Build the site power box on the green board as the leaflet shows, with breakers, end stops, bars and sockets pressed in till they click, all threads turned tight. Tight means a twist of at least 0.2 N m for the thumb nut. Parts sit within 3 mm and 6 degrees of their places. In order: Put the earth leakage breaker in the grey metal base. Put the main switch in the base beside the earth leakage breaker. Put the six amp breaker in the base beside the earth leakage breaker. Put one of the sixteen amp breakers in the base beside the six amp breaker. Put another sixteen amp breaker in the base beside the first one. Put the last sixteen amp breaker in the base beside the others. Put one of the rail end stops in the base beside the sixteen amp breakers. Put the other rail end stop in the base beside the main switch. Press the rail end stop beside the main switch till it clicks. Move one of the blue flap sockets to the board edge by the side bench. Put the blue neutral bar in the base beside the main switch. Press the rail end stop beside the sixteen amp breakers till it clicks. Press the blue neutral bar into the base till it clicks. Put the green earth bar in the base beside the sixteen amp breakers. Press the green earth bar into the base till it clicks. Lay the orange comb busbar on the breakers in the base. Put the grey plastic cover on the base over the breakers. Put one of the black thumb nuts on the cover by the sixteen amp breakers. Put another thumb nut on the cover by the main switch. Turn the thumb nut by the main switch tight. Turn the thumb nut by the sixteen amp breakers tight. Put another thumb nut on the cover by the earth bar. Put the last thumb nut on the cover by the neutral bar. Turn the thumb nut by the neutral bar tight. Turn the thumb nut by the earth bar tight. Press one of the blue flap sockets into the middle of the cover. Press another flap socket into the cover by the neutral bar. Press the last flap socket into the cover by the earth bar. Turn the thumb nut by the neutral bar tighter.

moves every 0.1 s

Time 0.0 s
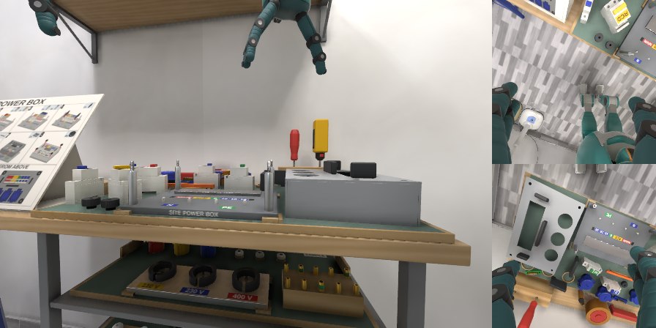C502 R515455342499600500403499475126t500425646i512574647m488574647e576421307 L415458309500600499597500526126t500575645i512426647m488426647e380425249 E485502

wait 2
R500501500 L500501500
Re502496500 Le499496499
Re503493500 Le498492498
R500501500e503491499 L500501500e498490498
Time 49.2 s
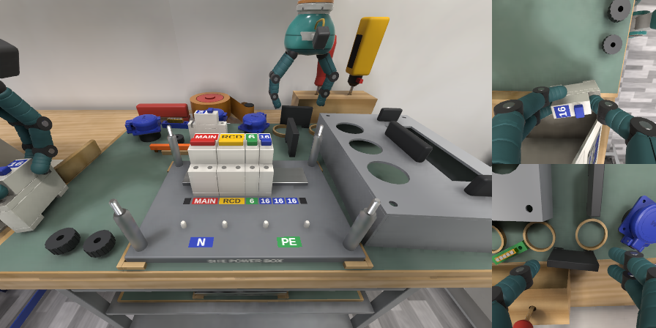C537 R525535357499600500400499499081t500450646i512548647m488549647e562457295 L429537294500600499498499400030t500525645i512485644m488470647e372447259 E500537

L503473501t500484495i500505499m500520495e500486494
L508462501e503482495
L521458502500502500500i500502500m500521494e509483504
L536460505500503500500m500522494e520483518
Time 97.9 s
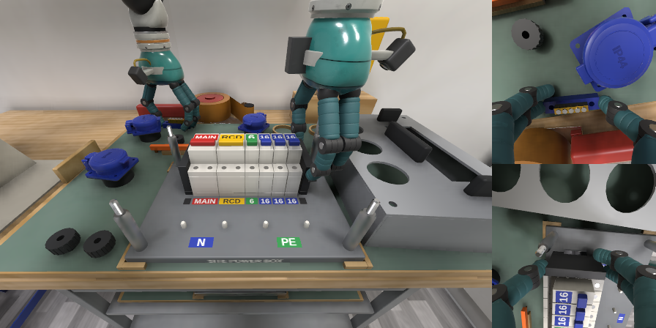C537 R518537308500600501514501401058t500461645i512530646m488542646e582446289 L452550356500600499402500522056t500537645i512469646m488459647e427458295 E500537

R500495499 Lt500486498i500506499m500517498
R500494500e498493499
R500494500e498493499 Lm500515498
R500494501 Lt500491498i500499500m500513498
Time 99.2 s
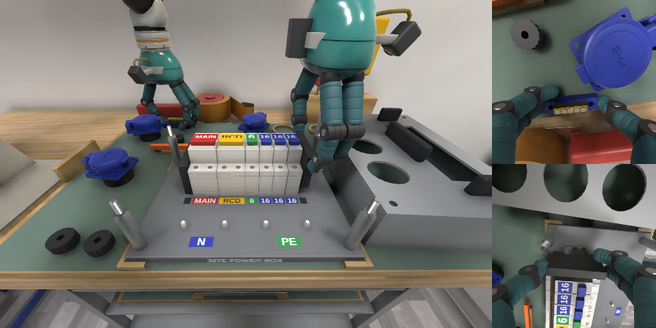C537 R517534308500600500514500401058t500461645i512530646m488542647e581443288 L452550356500600499402500522052t500536646i512475645m488459647e427458295 E500537

R499502501499499501500 Lt500493499i500496501m500512499
R499504501 Lt500495499i500495501m500510499
R500506501 Lt500496500i500495501
R500508500
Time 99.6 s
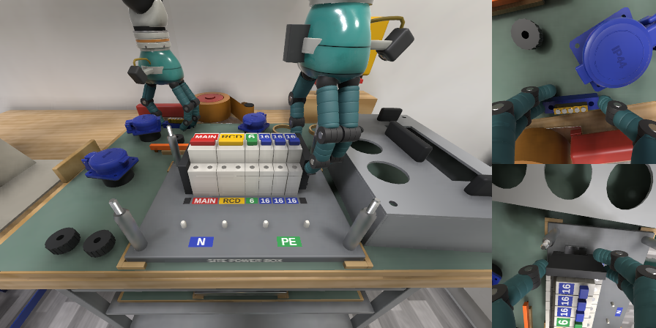C537 R517536309499600499514499401058t500461645i512530646m488542647e581445289 L452550356500600499402500522055t500536646i512470646m488459647e427458295 E500537

R500508500 Lt500492499i500501500m500513499
Lt500488498i500504499m500516498
Lt500487498i500505499m500517498
Lt500488498m500516498
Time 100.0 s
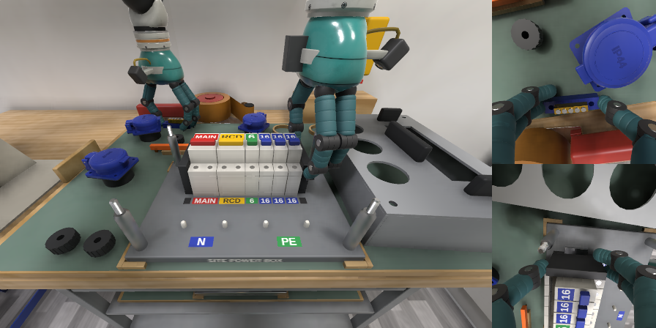C537 R517537309499600499515499401058t500461645i512530646m488543647e581446289 L452550356500600499402500522054t500536646i512472646m488459647e427458295 E500537

Lt500490498i500501500m500513499
Rt500507499m500490499 Lt500494499i500497500m500511499
R500501500t500502500m500497500 Lt500495499i500495500m500510499
R500500500t500499500i500501500m500501500 Lt500496500i500495501m500509500
Rt500498500i500503500m500502500 Lt500495499i500498500m500512499
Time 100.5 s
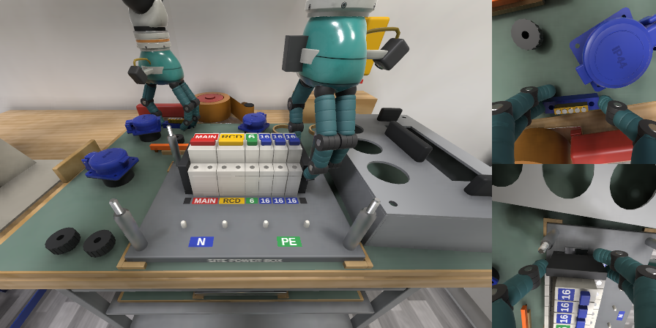C537 R517537309499600499514499401059t500461645i512530646m488544646e581446289 L452550356500600499402500522055t500537646i512470646m488459647e427458295 E500537

R500499500t500497500i500504500m500503500 Lt500490498i500502500m500514498
R500493500t500496500i500505500m500504500 Lt500486497i500506499m500517498
R500487500t500504500i500496501m500495500
R500487499501497499500t500512500i500496501m500488500
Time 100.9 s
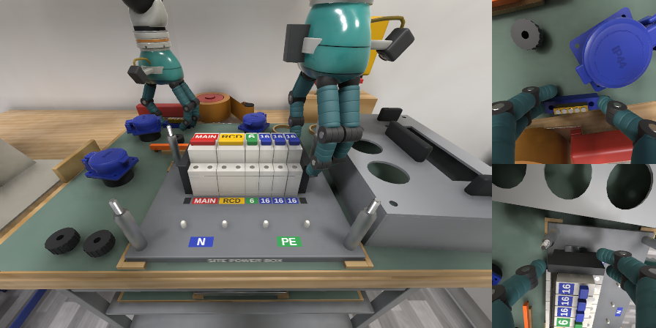C537 R517534309499600499514499401065t500458645i512534646m488546646e582444289 L452550356500600499402500522053t500536645i512473645m488459647e427458295 E500537

R500491498501494499500 Lt500489498i500501500m500514498
R500495499t500505500i500497500m500488500 Lt500492499i500497501m500513499
R501499500501499500500t500501500m500499500 Lt500494499i500496501m500511499
Rt500505499i500495499m500497500 Lt500495500i500495501m500510499
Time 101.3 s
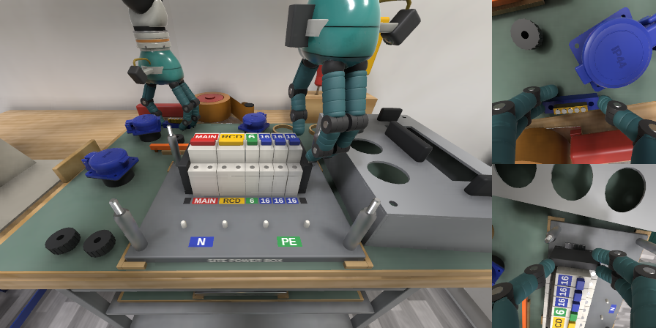C537 R517532308500600500520500402046t500468646i512529647m488533647e582443288 L452550356500600499402500522053t500536645i512473646m488459647e427458295 E500537

R500500500t500502500i500499500m500497500
R500500500t500502500i500498500m500497500 Lt500493499i500499500m500513499
R500501500t500505499i500497499m500494499 Lt500490498i500502499m500515498
Rt500501500i500501500m500499500 Lt500488498i500504499m500516498
